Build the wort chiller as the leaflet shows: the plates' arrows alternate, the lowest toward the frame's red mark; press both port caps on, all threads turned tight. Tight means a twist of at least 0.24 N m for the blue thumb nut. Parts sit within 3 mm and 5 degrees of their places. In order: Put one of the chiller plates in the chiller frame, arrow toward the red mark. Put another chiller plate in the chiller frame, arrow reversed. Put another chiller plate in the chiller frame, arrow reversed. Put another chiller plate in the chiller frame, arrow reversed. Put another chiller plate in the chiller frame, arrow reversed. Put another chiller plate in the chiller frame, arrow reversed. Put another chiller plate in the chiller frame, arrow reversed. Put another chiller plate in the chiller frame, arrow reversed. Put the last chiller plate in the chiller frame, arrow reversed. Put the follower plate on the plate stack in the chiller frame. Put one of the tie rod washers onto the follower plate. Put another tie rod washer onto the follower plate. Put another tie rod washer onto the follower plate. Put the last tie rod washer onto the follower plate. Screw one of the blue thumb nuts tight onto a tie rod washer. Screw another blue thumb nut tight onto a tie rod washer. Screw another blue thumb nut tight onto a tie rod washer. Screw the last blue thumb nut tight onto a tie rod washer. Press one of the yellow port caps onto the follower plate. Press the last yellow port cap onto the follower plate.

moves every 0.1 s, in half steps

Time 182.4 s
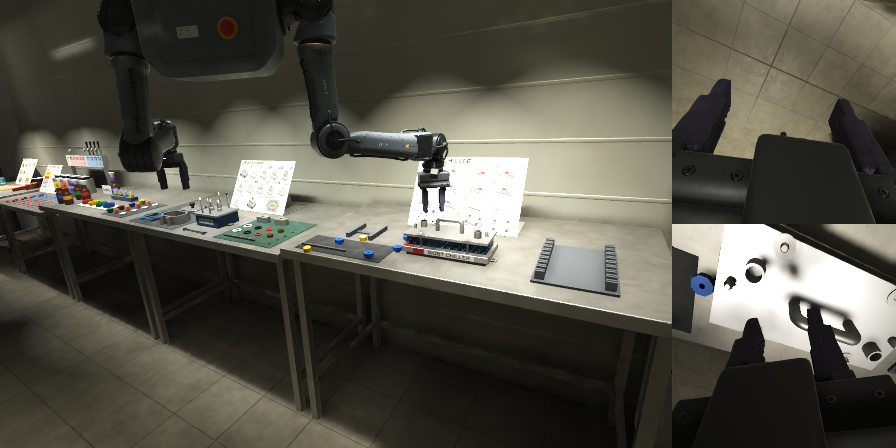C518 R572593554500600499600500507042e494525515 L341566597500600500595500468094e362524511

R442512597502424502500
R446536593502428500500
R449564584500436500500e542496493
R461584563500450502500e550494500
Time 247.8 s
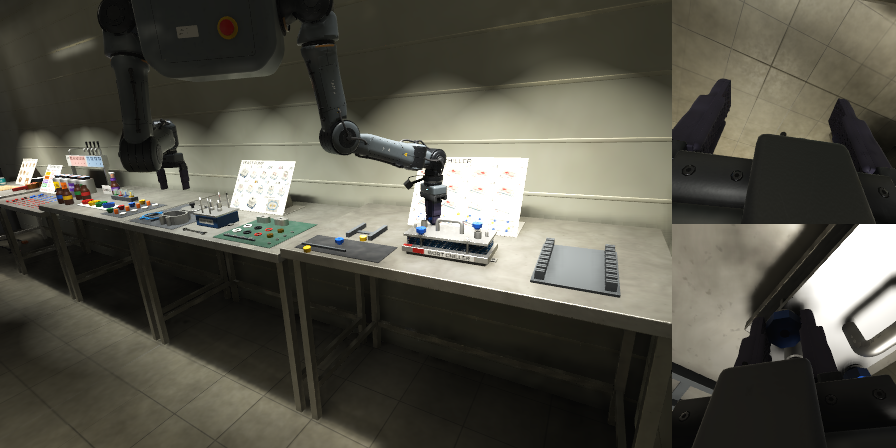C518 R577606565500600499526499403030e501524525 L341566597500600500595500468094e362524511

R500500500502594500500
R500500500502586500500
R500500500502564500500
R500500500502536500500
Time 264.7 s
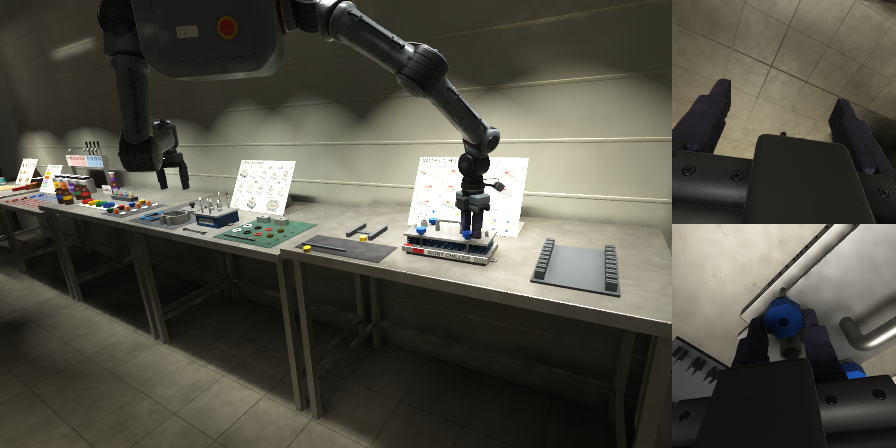C518 R598605522500600500460500592034e552487485 L341566598500600500595500468094e362524511

R504498514
R453502491e475504460
R429502474
R451502475
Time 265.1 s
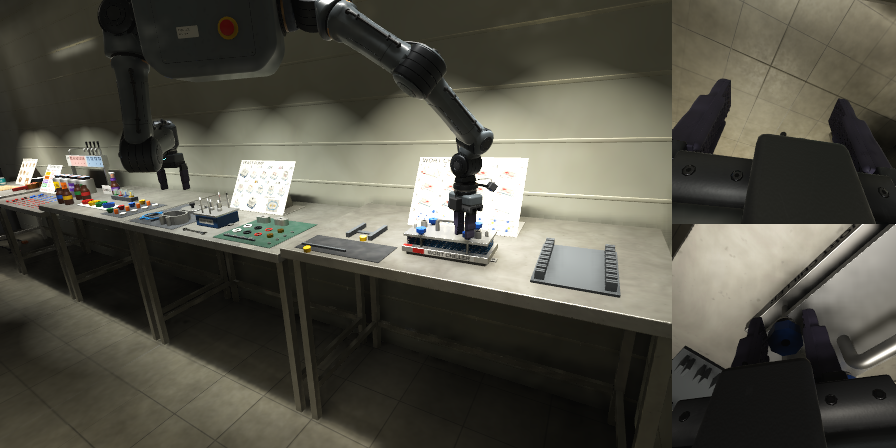C518 R588604519500600500460500592034e549488480 L341566597500600500595500468094e362524511

R496502486
R549500509
R569500526
R549498525
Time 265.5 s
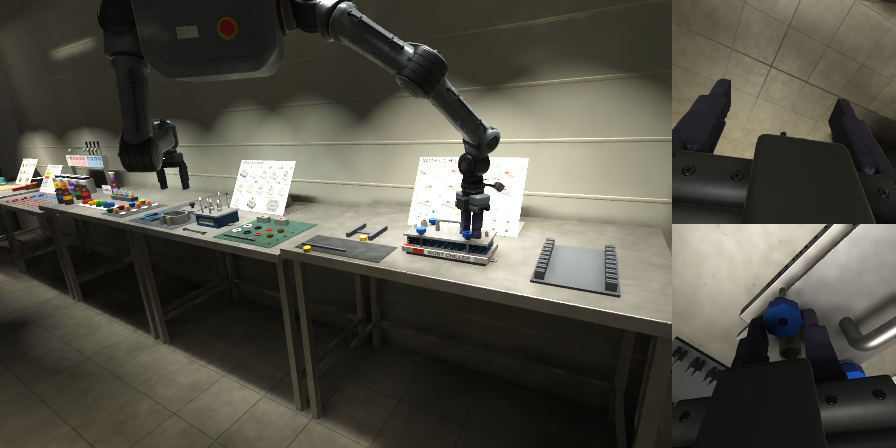C518 R598605522500600500460499592034e552488485 L341566598500600500595500468094e362524511

R504498514
R453502491
R429502474
R451502477e473498455
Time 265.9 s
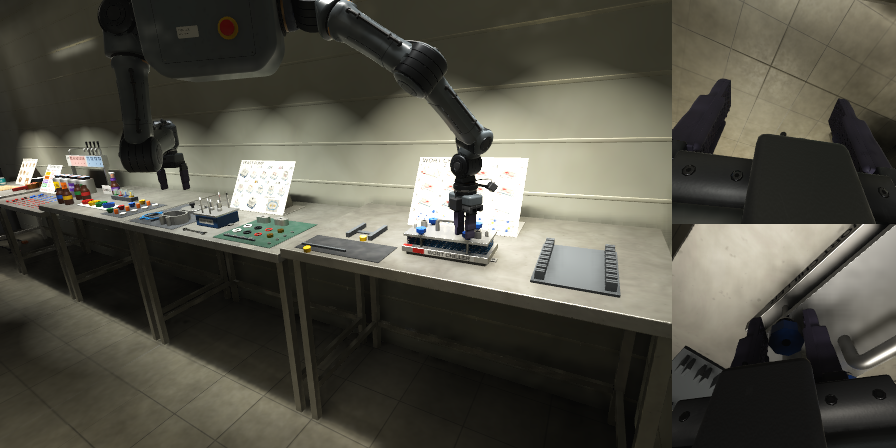C518 R589605519500600500460500592034e550487480 L341566597500600500595500468094e362524511

R497502488
R547500509
R569498524
R549496523
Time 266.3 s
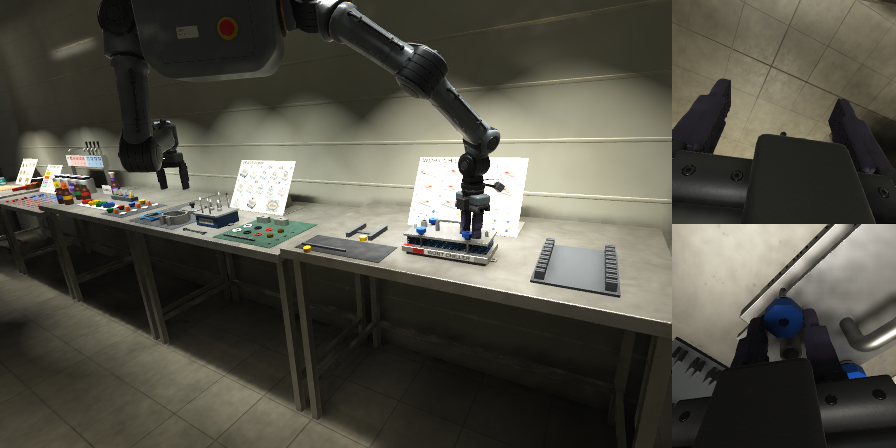C518 R598605522500600500460499592034e552488485 L340566598500600500595500468094e362524511

R504498514
R455502493
R431502476
R451502475
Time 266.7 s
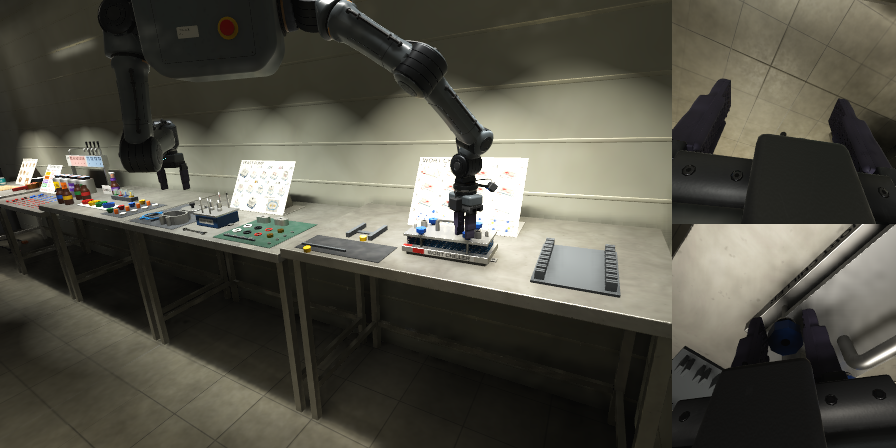C518 R590605520500600499460501592034e550487480 L341566597500600500595500468094e362524511

R496502486
R547498507
R569498526e527510559
R549498525
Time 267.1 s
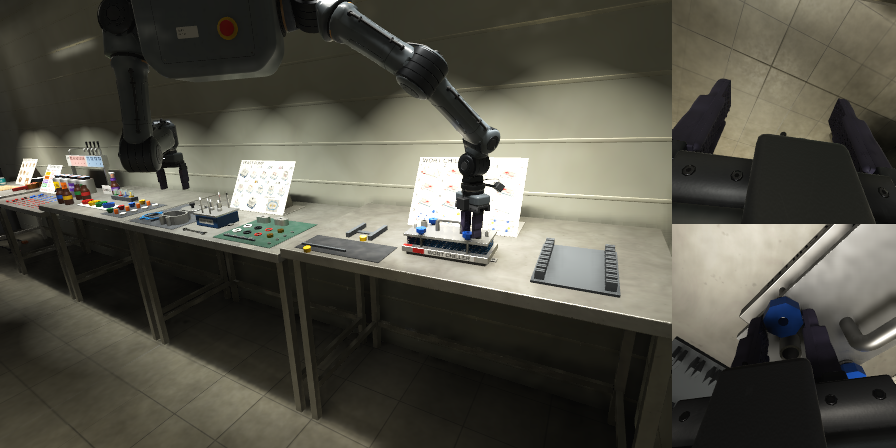C518 R598605522500600500460499592034e552488485 L341566598500600500595500468094e362524511

R504498514
R453502491
R431502476
R451502477
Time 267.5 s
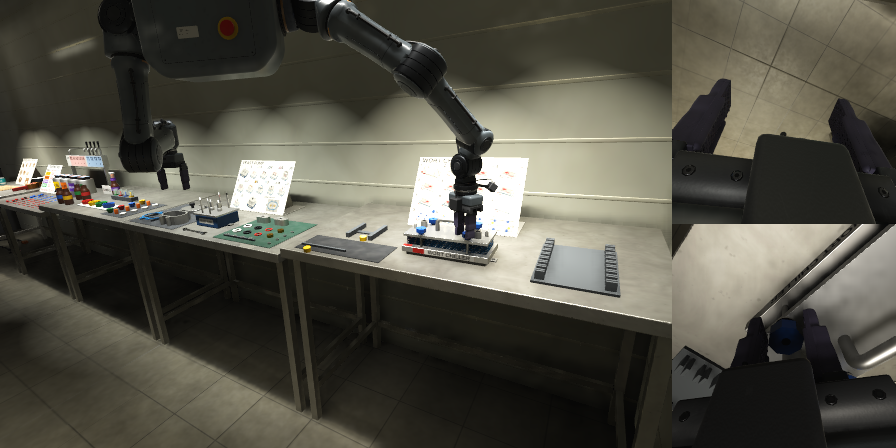C518 R589605519500600499460500592034e550487480 L341566597500600500595500468094e362524511

R494502487
R545500507
R569498526
R551496524
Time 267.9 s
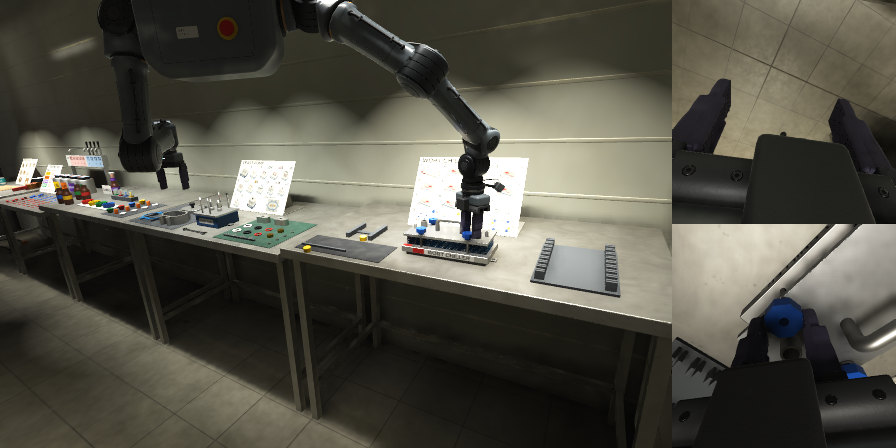C518 R596605522499600500460499592035e552488485 L340566598500600500595500468094e362524511

R504498514
R451504491e476504462
R429502474e463500438
R451502475
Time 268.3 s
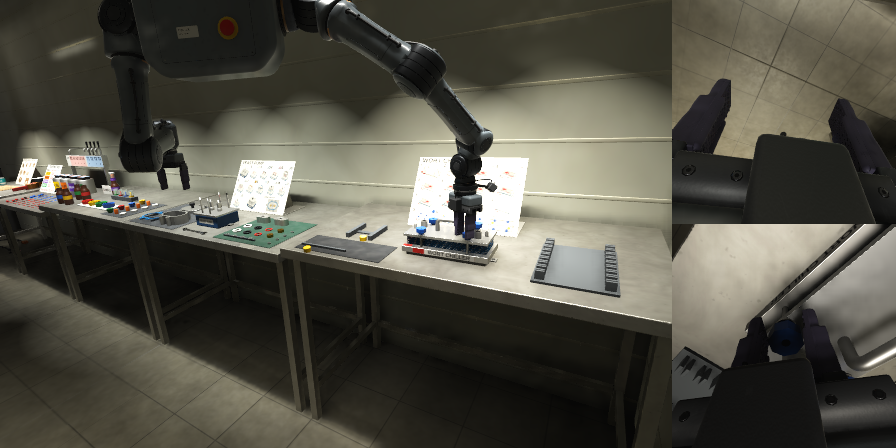C518 R588605519500600499460500592034e549488480 L341566597500600500595500468094e362524511

R499502488
R549498509
R569498524
R549498525
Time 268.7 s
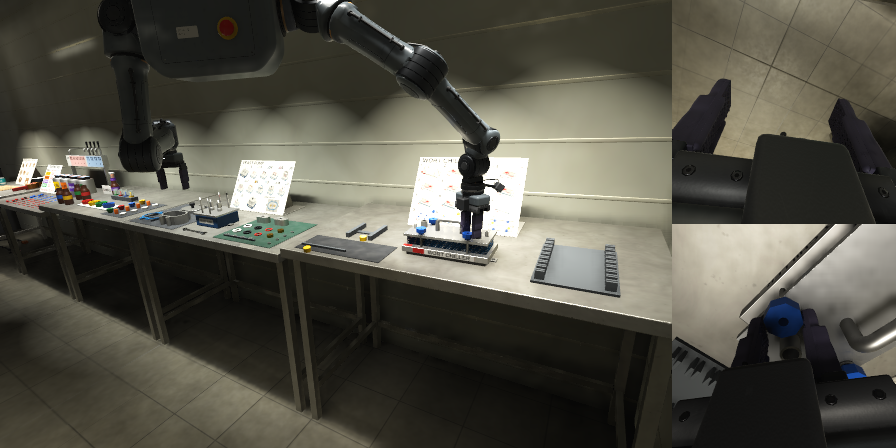C518 R598605522500600500460500592034e552488485 L340566598500600500595500468094e362524511

R506498513
R453502493
R429502474
R451502475
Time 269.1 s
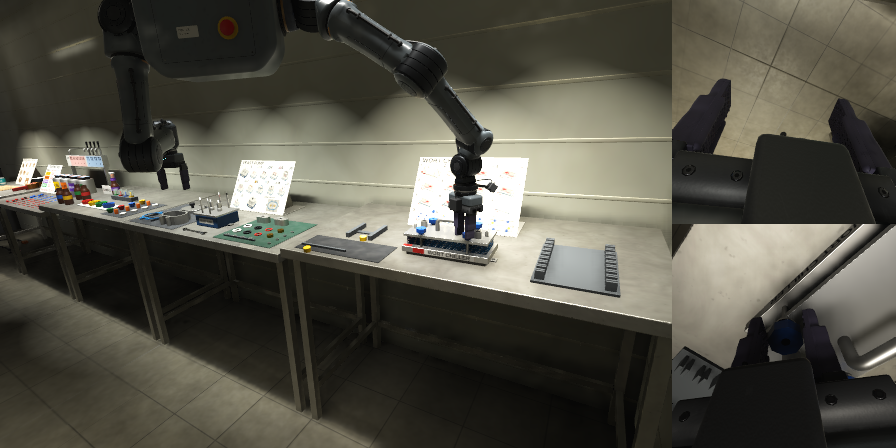C518 R589605519500600500460500592034e550487480 L341566597500600500595500468094e362524511

R496502486
R547498509e513508531
R571498526
R549498525
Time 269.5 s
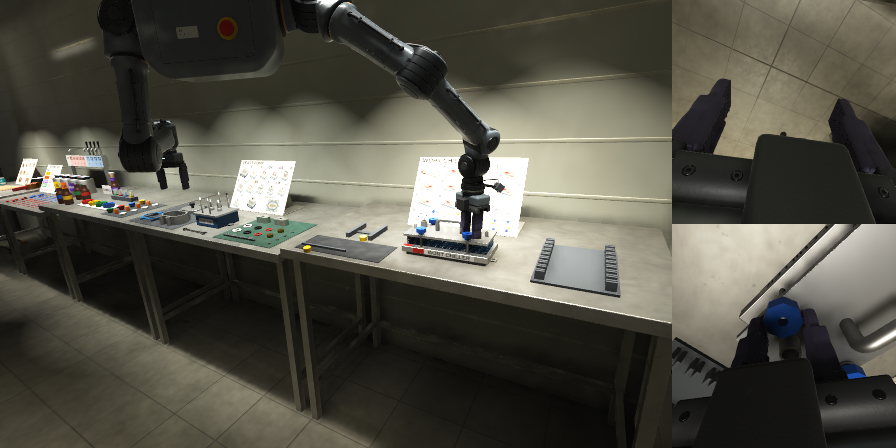C518 R598605522500600500460500592034e552488485 L340566598500600500595500468094e362524511

R506498513
R453502491
R429502474
R449502476
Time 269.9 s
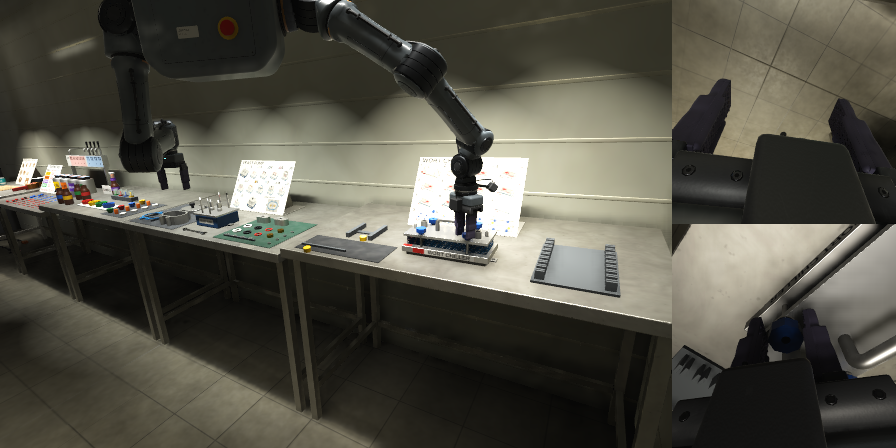C518 R589605519500600500460501592034e550488480 L341566597500600500595500468094e362524511

R492502487
R545500509
R571498526
R553496526
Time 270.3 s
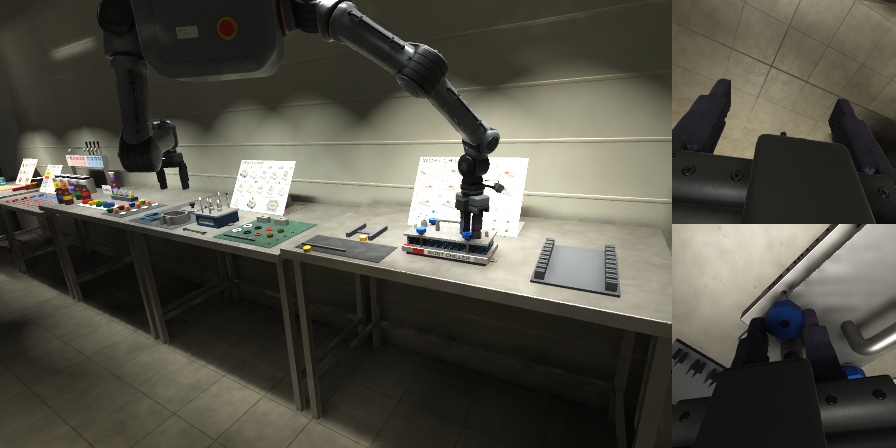C518 R597605522500600500460499592034e552488485 L340566598500600500595500468094e362524511

R508496515
R453504491e476504464
R427504476
R439504481
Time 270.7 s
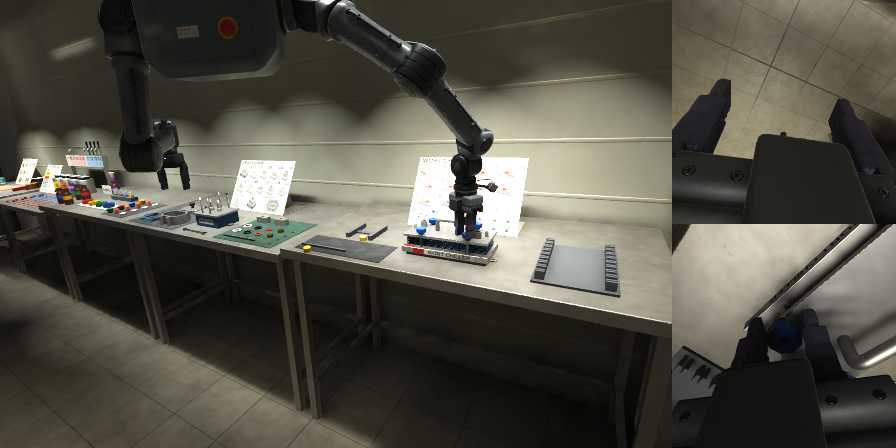C518 R589605519500600499460501592034e550488480 L341566597500600500595500468094e362524511

R473502495
hold
hold
R512500501
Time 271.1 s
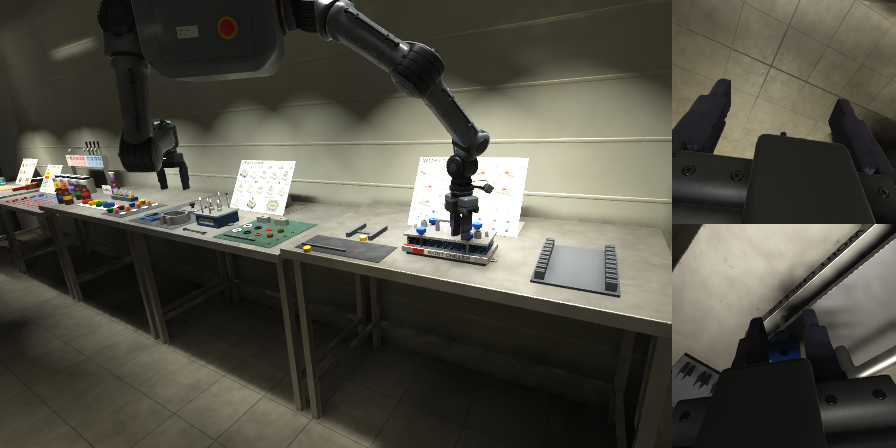C518 R587605519500600500460500592034e548488478 L341566597500600500595500468094e362524511

R520500500
R529498507
R531498511
R517500506
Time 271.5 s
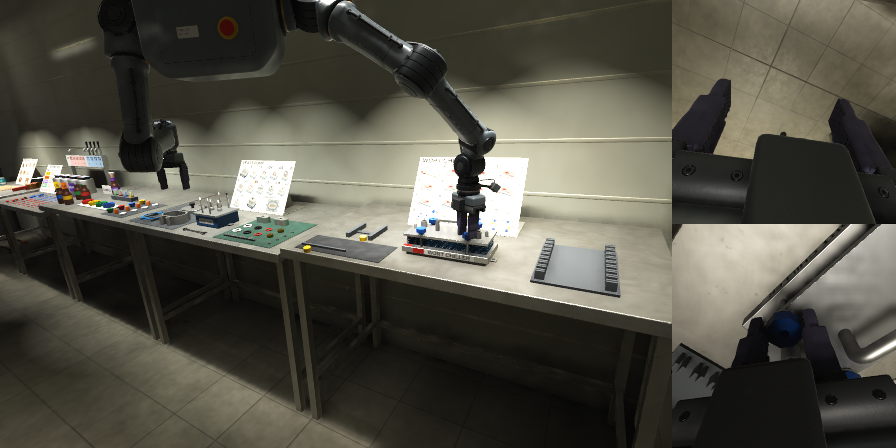C518 R593605521500600500460500592034e551488482 L341566597500600500595500468094e362524511

hold
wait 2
R500500500500500500503
hold
R500500500500496500500
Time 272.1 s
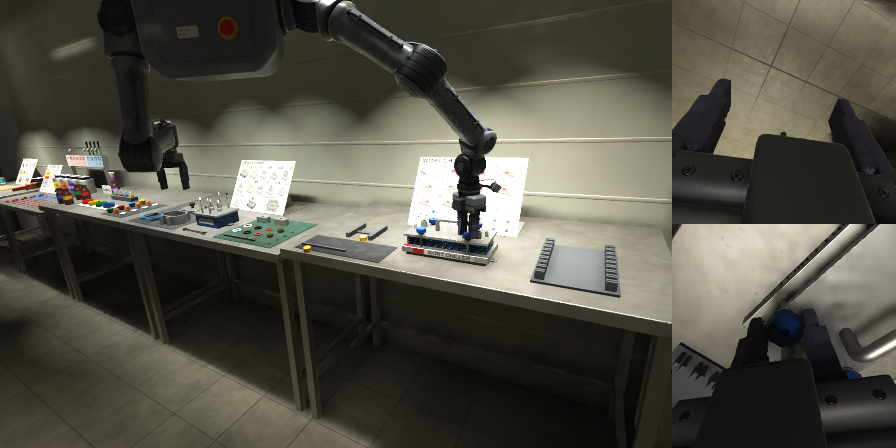C518 R593605521500600500460500592035e551488483 L341566597500600500595500468094e362524511

R500502500500480500500
R500502500500460500500
R500500500500436500500
R502500500500418500500e523474509
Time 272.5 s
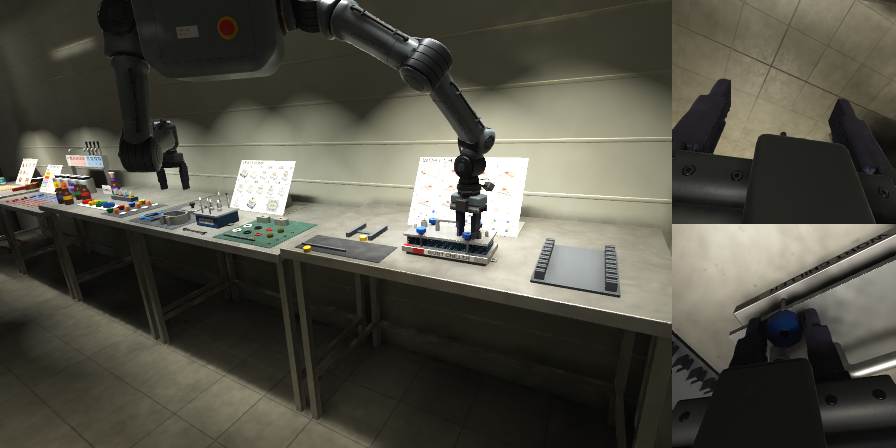C518 R593605521500600500429500570037e554485484 L341566597500600500595500468094e362524511

R500502500500424500500
R498502500500442500462
R500500500500468500500
hold
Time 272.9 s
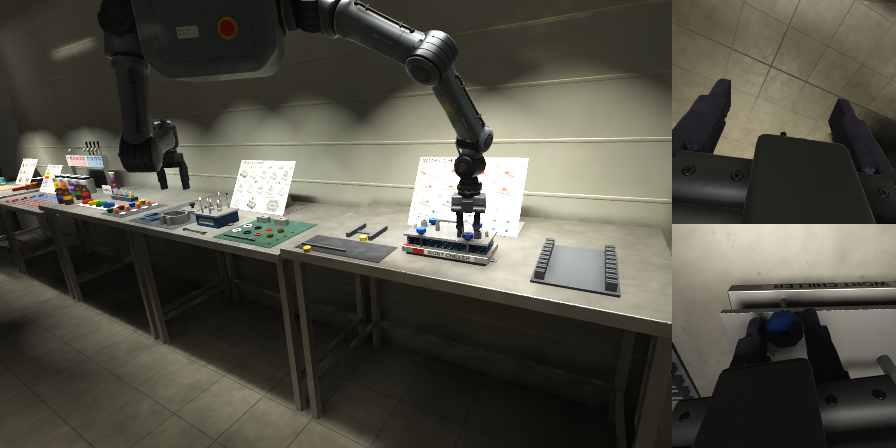C518 R593606521500600500408500540031e558481486 L341566597500600500595500468094e362524511

hold
hold
R498500500500500500500
R498500500500504500500
R500500500500522500500
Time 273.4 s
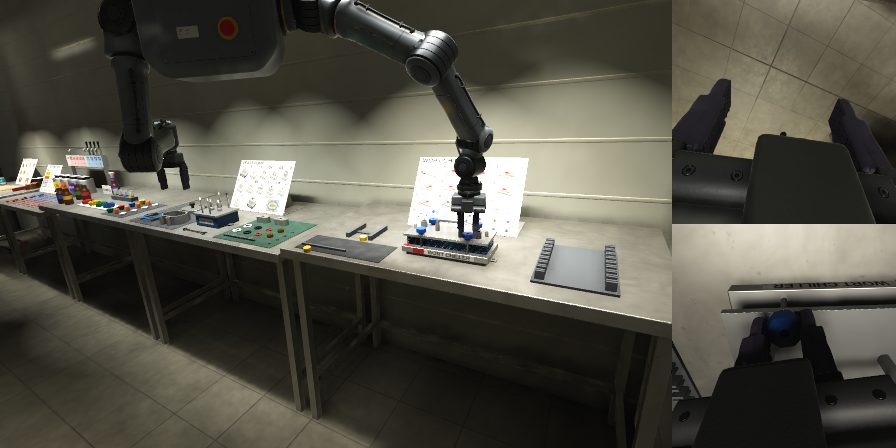C518 R593606521500600500410500543030e558481486 L341566597500600500595500468094e362524511

R500500500500544500500
R500500500500572500500
R500500500502592500500e466536486
R500500500502600500500
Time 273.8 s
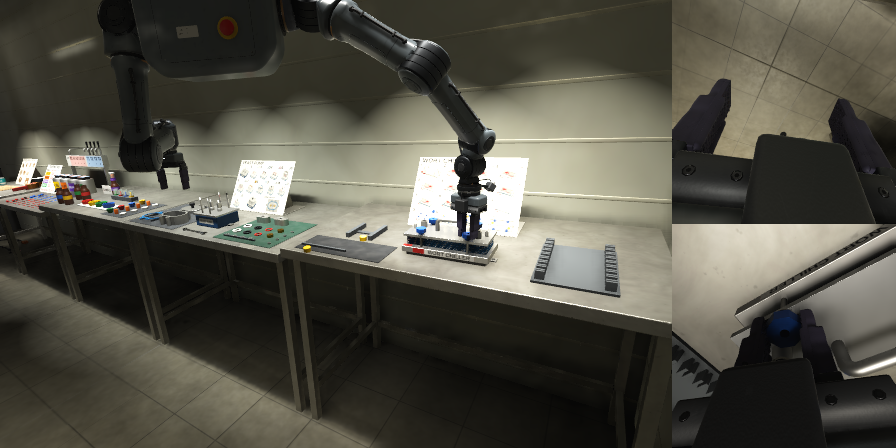C518 R593606521500600500447500585030e553486484 L340566597500600500595500468094e362524511

R500500500500602500500
R500500500500604500500
R500500500502600500500e463538496
R500500500502582500500
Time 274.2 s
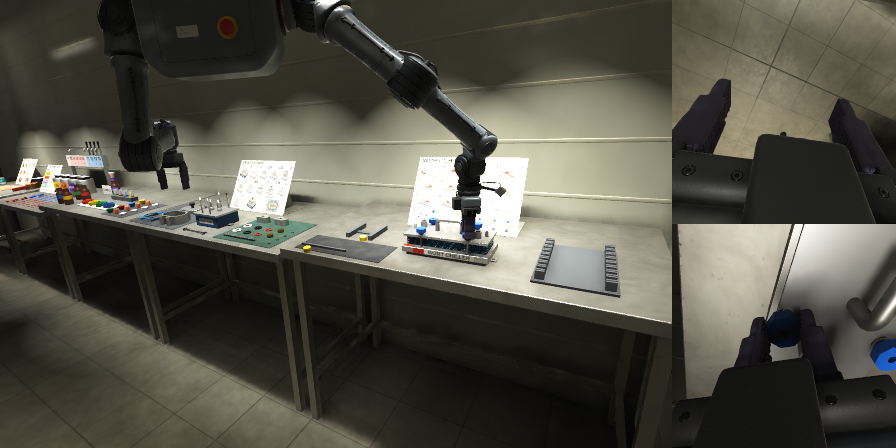C518 R593606521500600500517500599030e546493483 L341566597500600500595500468094e362524511

R500500500500560500500
R500500500500534500500
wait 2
R500500500500504500510
R500500500500504500507
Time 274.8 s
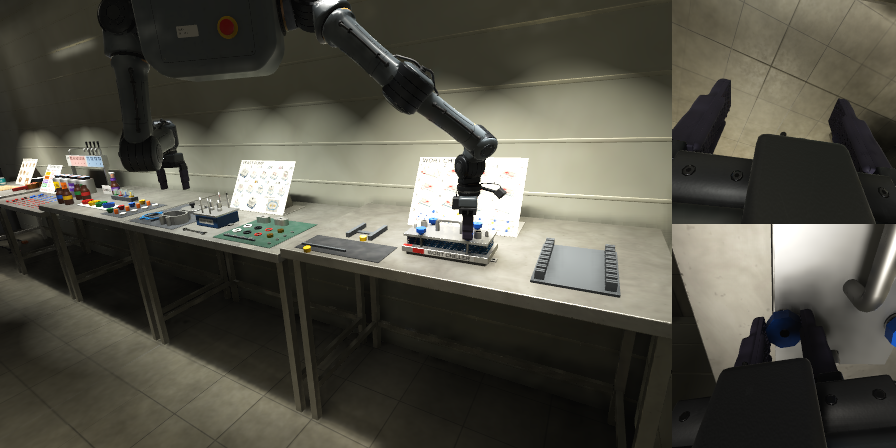C518 R593606521500600500536500593030e543496483 L341566597500600500595500468094e362524511

hold
hold
hold
R500500500
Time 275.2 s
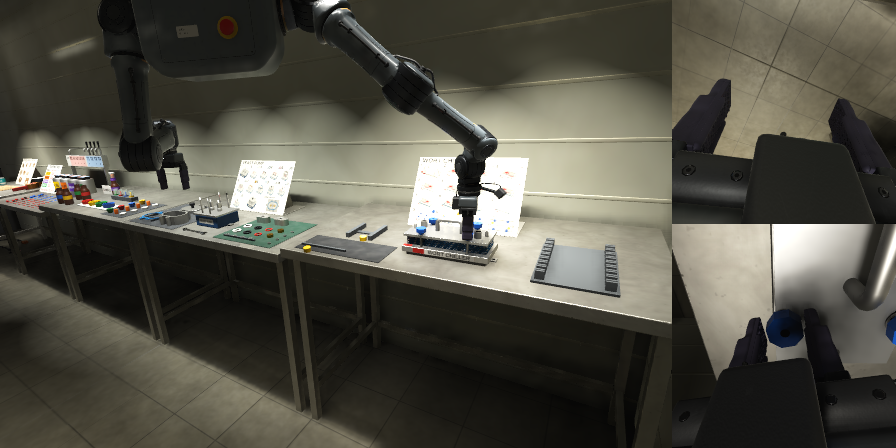C518 R593606521500600500537500593037e543496483 L341566597500600500595500468094e362524511

R500500500500496500500
R500500500500474500500
R500500500500450500500
R502500500500428500500e522478498
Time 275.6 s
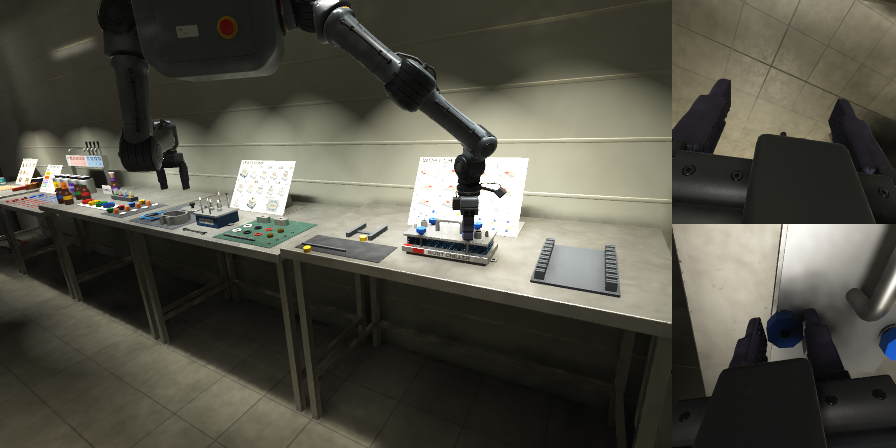C518 R593606521500600500524500597037e545494483 L341566597500600500595500468094e362524511

R500500500500416500500
R500500500500422500500
R500500500500438500463
R498500500500466500500
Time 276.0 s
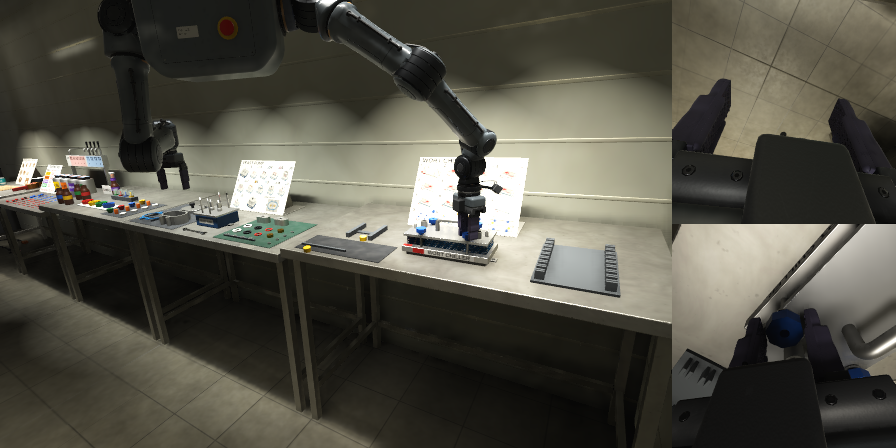C518 R593606521500600500463500593037e551488483 L341566597500600500595500468094e362524511

hold
hold
hold
hold
R500500500500504500500
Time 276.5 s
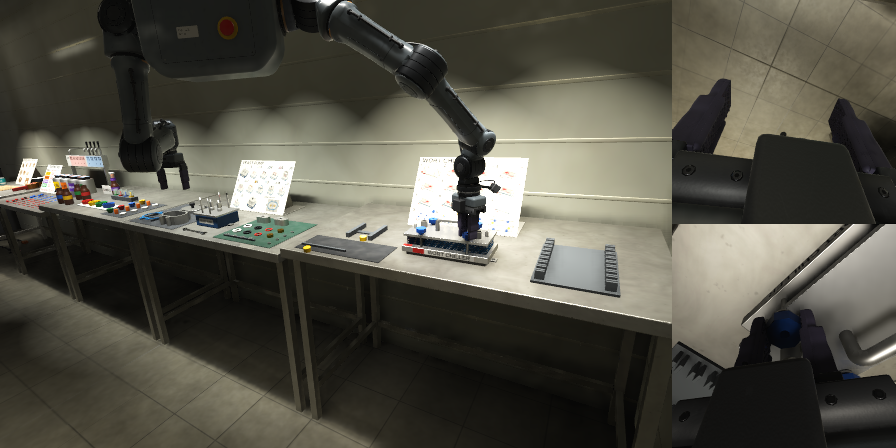C518 R593606521500600500459500591030e551488483 L341566597500600500595500468094e362524511

R500500500500522500500
R500500500502548500500
R502500500502578500500e472532497
R502500500502596500500
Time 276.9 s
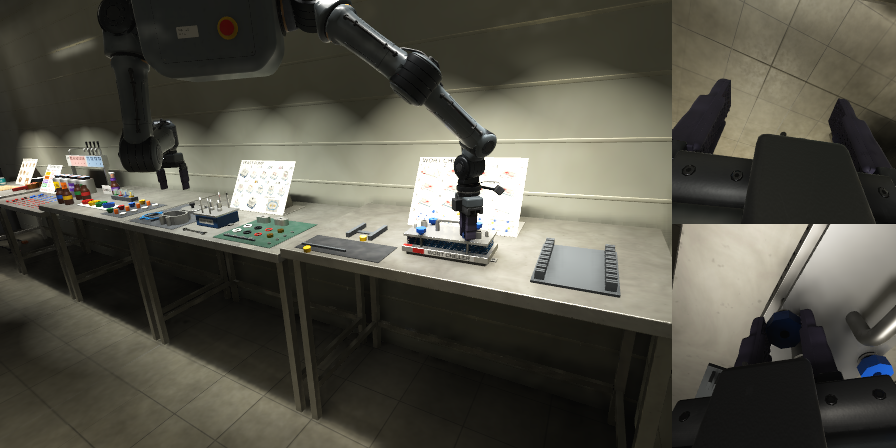C518 R593606521500600500499500600030e548491482 L340566597500600500595500468094e362524511

R502498500502586500500
R502498500502564500500
R502498500502536500500
hold
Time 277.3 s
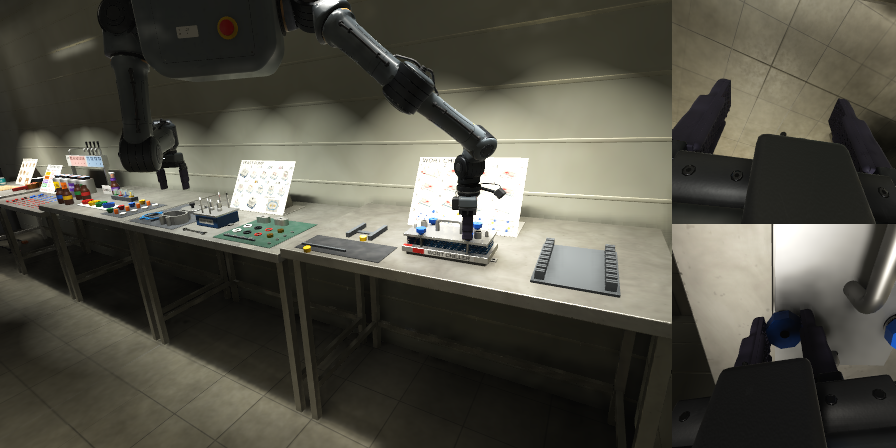C518 R593606521500600500535500594030e544496483 L340566597500600500595500468094e362524511

hold
R502498498500504500510
R502498498500504500507
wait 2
R500500500
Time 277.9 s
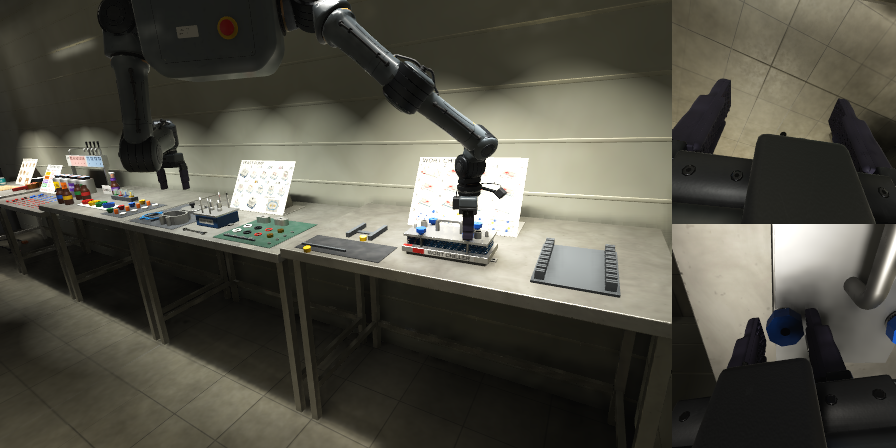C518 R593606520500600500537500593037e543496482 L341566597500600500595500468094e362524511

hold
R498500502500496500500
R500500500500476500500
R500500500500452500500
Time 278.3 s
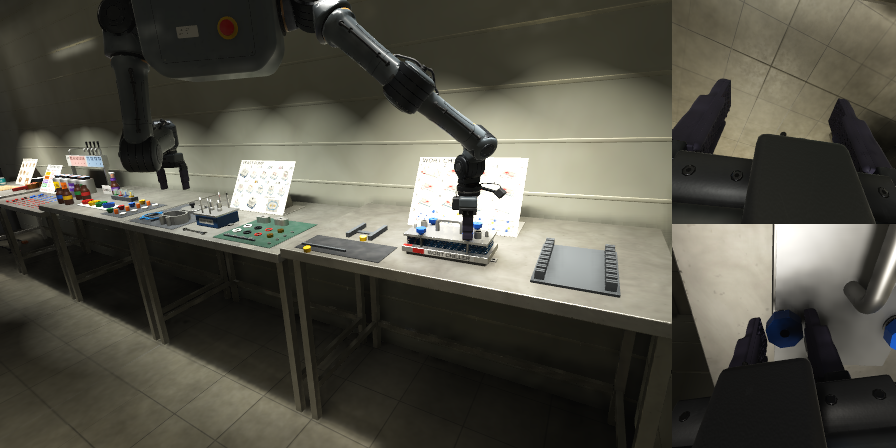C518 R593606521500600500530500595037e544495482 L341566597500600500595500468094e362524511

R500500500500428500500e520478500
R500500500500412500500
R500500500500420500500
R500500500500438500462
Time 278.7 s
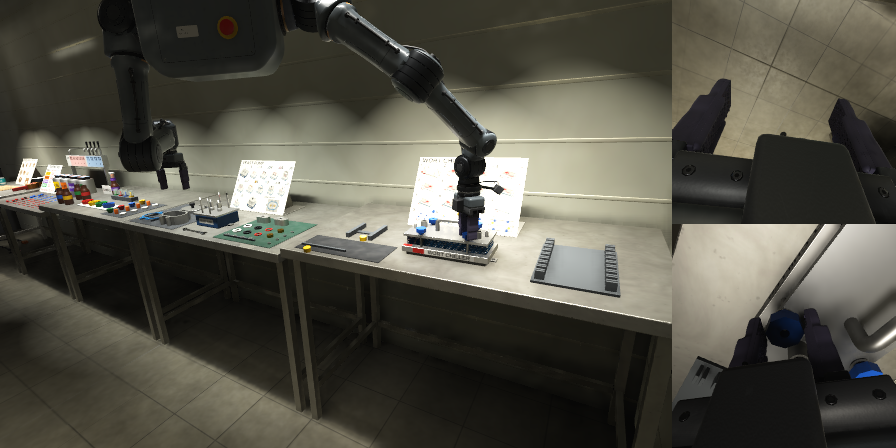C518 R593606521500600500472500596037e550489483 L341566597500600500595500468094e362524511

R498500500500466500500
hold
hold
R500500500500500500500
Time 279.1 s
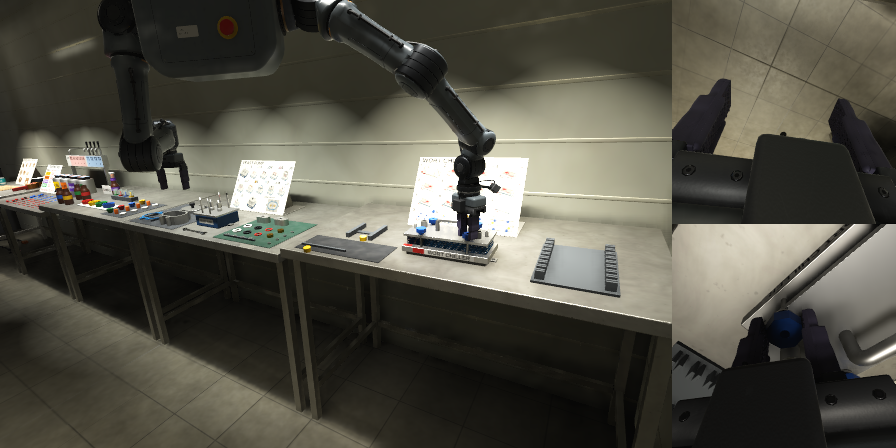C518 R593606521500600500458500591031e551488483 L341566597500600500595500468094e362524511

hold
R500500500500504500500
R500500500500522500500
R500500500500548500500e482522498
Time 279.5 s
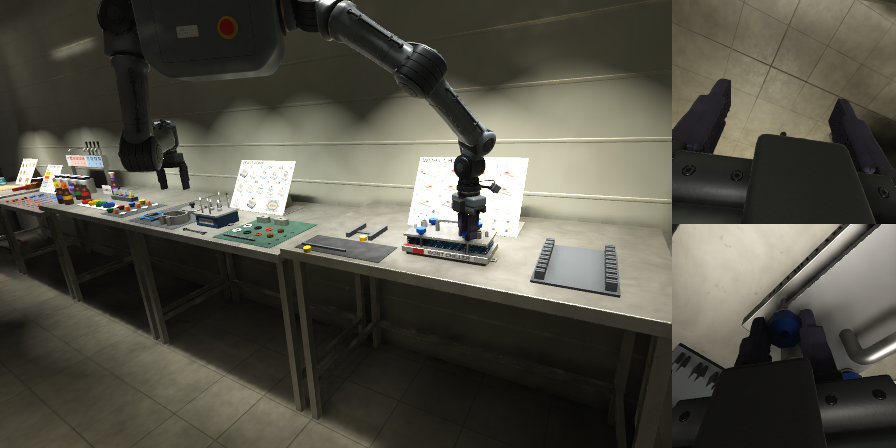C518 R593606521500600500463500593030e551488483 L341566597500600500595500468094e362524511

R502500500500578500500
R502500500500596500500
R502500500502588500500
R500500500502566500500
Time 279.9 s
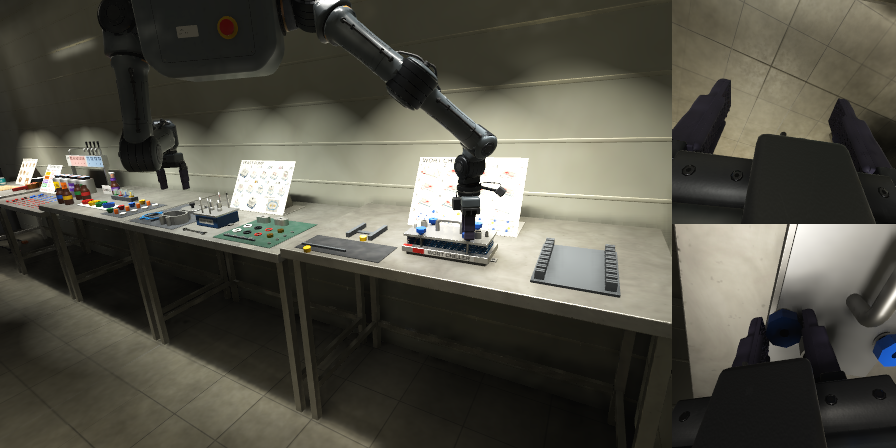C518 R593606521500600500515500599033e545494482 L341566597500600500595500468094e362524511

R500500500500538500500
hold
hold
R500500500500500500510
R500500500500500500509
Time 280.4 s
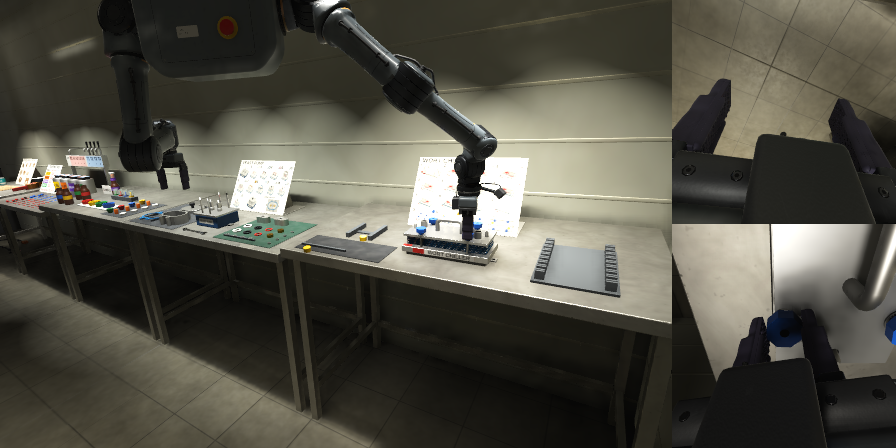C518 R593606521500600500537500593032e543496482 L341566597500600500595500468094e362524511

hold
hold
hold
hold
R500496500
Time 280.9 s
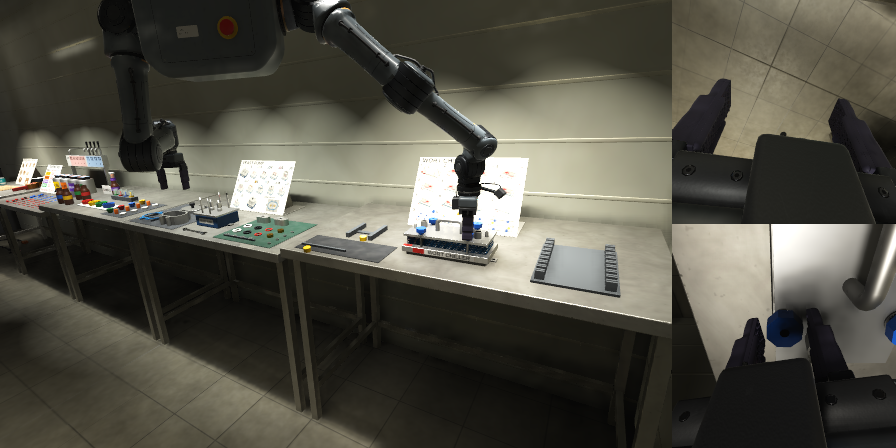C518 R593606521500600500537500593041e543496482 L341566597500600500595500468094e362524511

R496478502e495498489
R491458507500500500497e492494479
R474446523
R454444541500498502500
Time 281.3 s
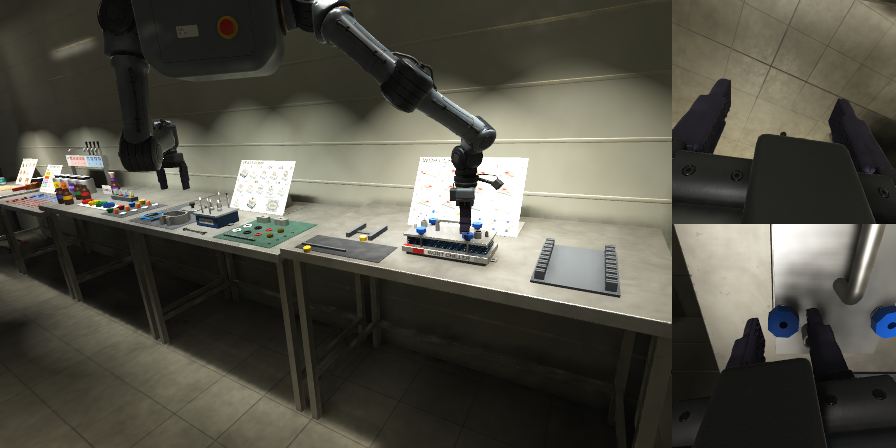C518 R592599522500600500537500593041e541494478 L341566597500600500595500468094e362524511

R432464562500496502500
R416486576500494500500
R409498583500494500500
R409500583500496502500
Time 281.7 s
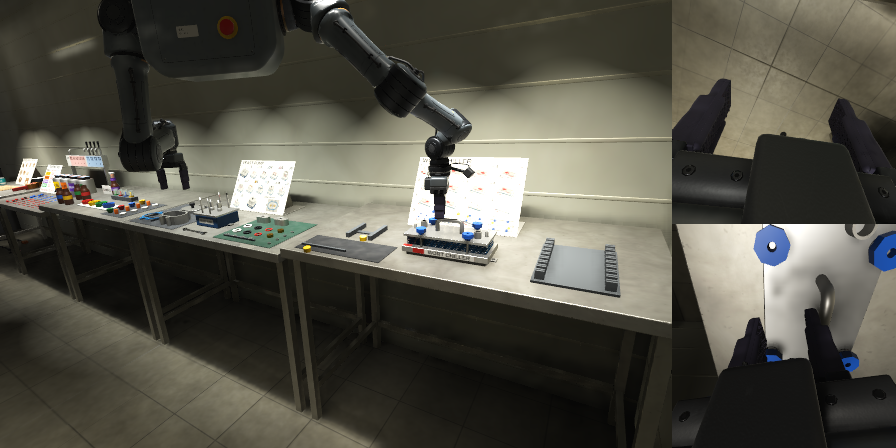C518 R573593538501600500534500594038e538498478 L340566597500600500595500468094e362524511

R409500583500496502500e480538534
R409504583500494502500e476542541
R408514581500494502500
R412524580500496500500
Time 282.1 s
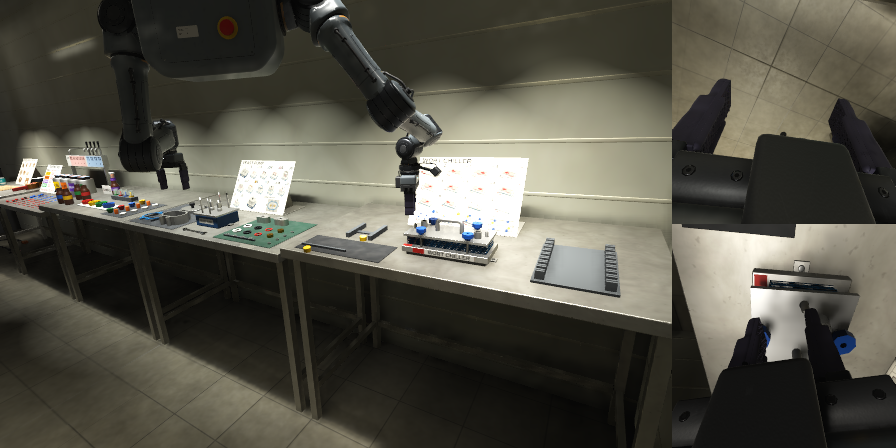C518 R553594556500600500530500595038e533506487 L341566597500600500595500468094e362524511

R411540582500496500500
R411554582500494500500
R410564580500494500500
R412568578502496500500
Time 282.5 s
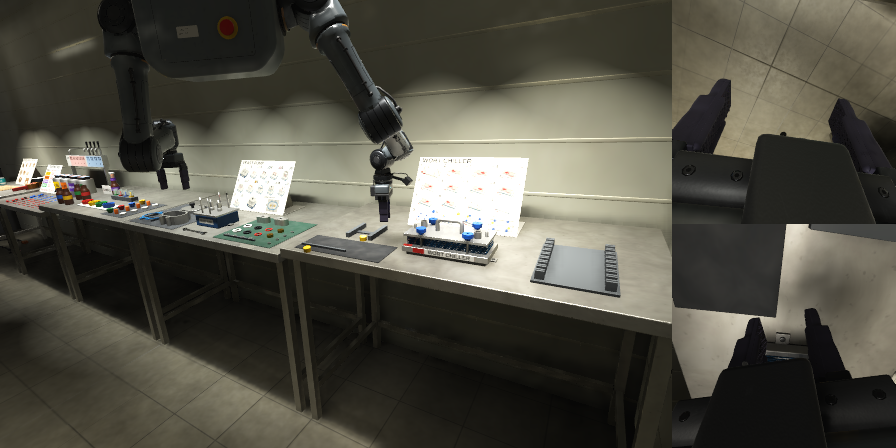C518 R533605574500600499526501597038e527514501 L341566597500600500595500468094e362524511

R416562574502496500500
R427552567500496500500
R449536550500496500500
R467522530
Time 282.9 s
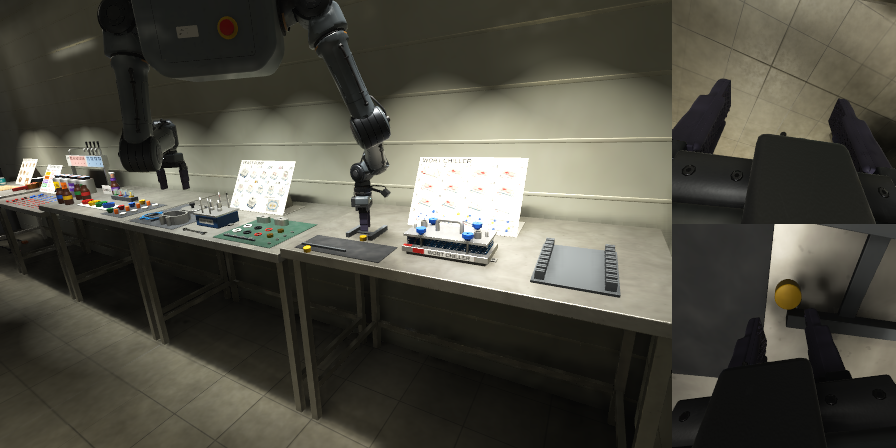C518 R517617589500600499523500597038e522519515 L340566598500600500595500468094e362524511

R485510512
hold
hold
hold
